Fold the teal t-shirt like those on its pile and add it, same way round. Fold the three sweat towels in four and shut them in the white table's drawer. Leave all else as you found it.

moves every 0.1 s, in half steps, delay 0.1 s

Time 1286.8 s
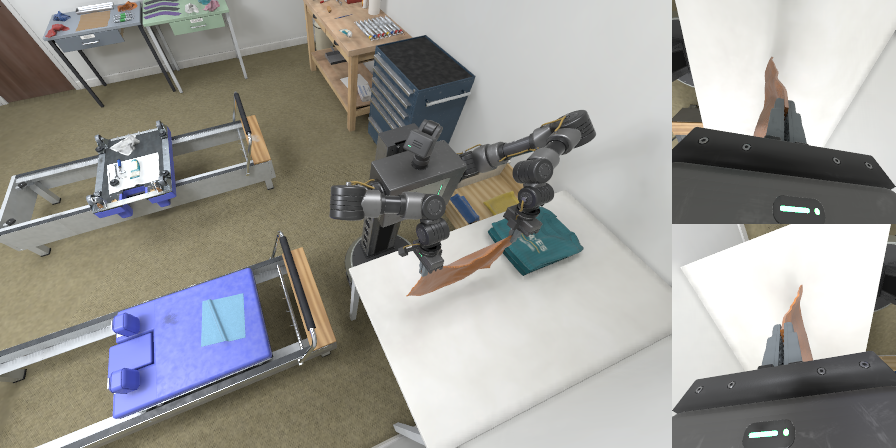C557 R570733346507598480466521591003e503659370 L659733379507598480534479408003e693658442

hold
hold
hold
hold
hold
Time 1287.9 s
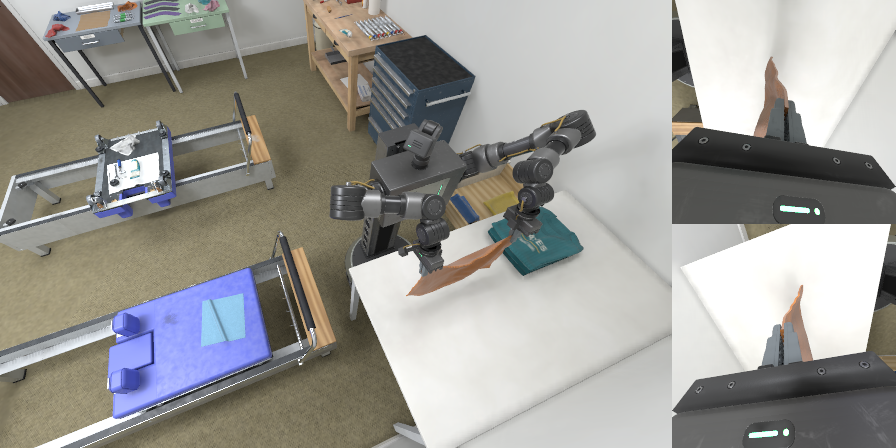C557 R570733346507598480466521591003e503659370 L659733379507598480534479408003e693658442

hold
hold
hold
hold
R496508504502502500500 L500508504502500500500
R494518506504502502500 L502518508504500500500
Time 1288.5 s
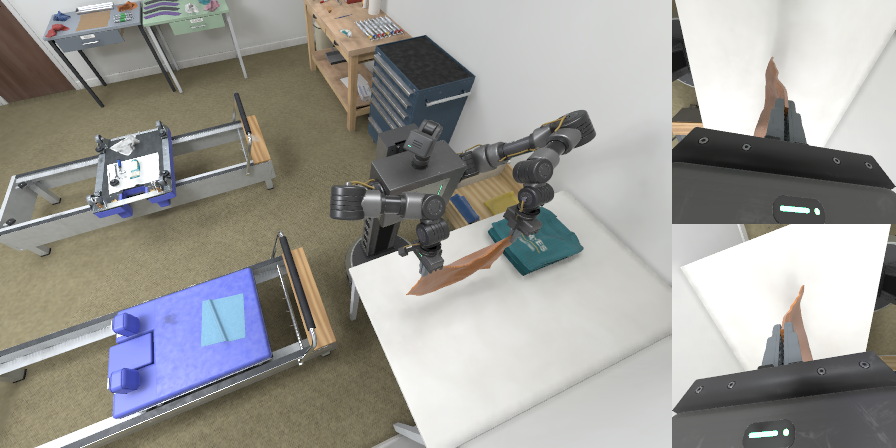C557 R570733346507598480466521591003e503659370 L659733379507598480534479408003e693658442

R490532506506500502500 L502532508506498502500
R490540506508500502500e498514484 L504540508508498502500
R492546504510500502500e502516480 L504546506510500504500
R496546500510502504500 L502544504508500504500
R500544492510500504500 L504542494508500502500
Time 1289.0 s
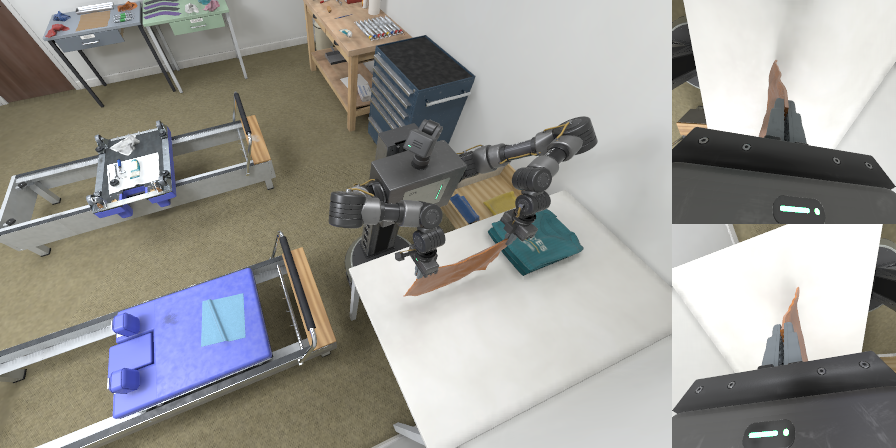C557 R568742348505599486466515593003e503662366 L659743381505599487534486407003e696662438

R506538484508500502500 L508540484508500502500
R508534476506500502500 L510536476508500502500
R508534472506500502500 L510534472506498502500
R510534472506500502500 L510532472506498502500
R510532472506500502500 L510530472506500502500e494518472
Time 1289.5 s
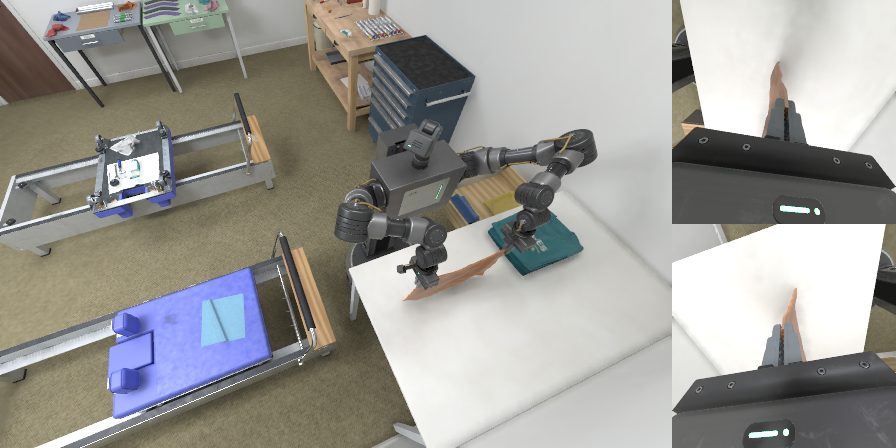C557 R570752342503600493466508594003e507668359 L661753376503600493535493407003e697668430

R510530470506500502500 L510532472506500502500e492518472
R510530470506500502500 L510530470506500502500e494520472
R512530470506500502500 L510530468506500502500e494520470
R512530468506500502500 L512530468504500502500
R512528468504500502500 L512530470504500502500
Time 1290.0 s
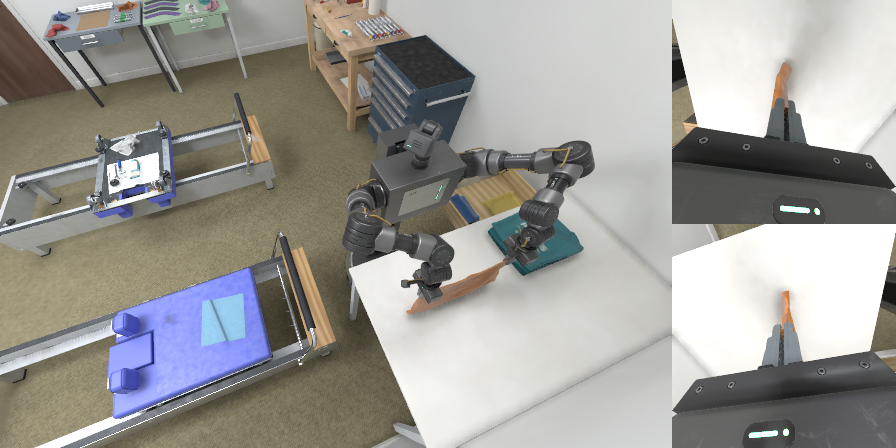C557 R573760335501600499465501594003e513674353 L664761368501600499535499406003e695673422

R512530470 L512530470
R512530470 L512528470
R510530468 L512530470
R510528468 L510530468
R510530470e522516490 L510530468
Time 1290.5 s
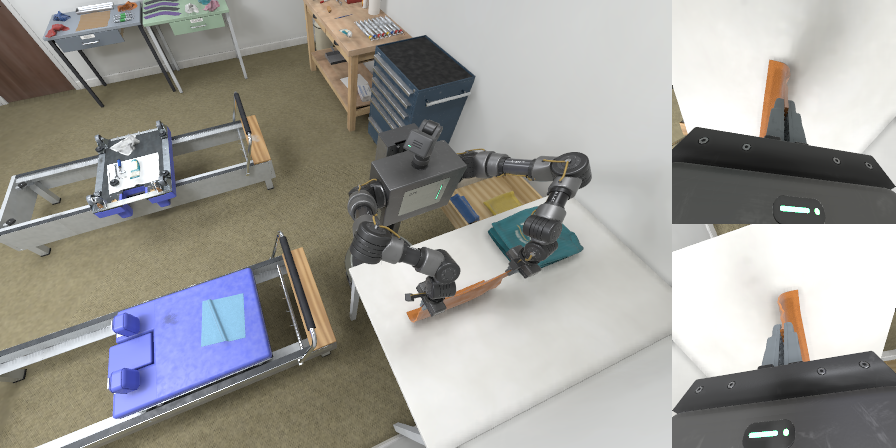C557 R576768326500600500465500594003e519679349 L667769360500600500535500406003e693679415

R510524474 L510524474
R506516482 L508516482
R502506492 L502508492
R500502498
hold
